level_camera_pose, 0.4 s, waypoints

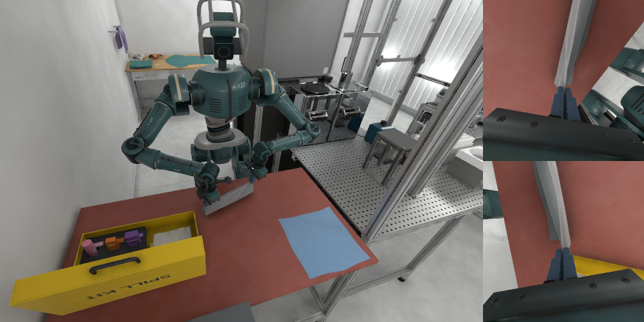R -126 746 678, -14 97 18, 59 22 -77, 3. L 77 744 831, -14 98 17, -59 -22 78, 3. Base. Camera 843, 2 60 80, 100 -4 0
R469686420486597518559522423003 L519686458486598517441478578003 B500500500

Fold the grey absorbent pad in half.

R474694413483596522558528424004 L525694451483596521442473577005
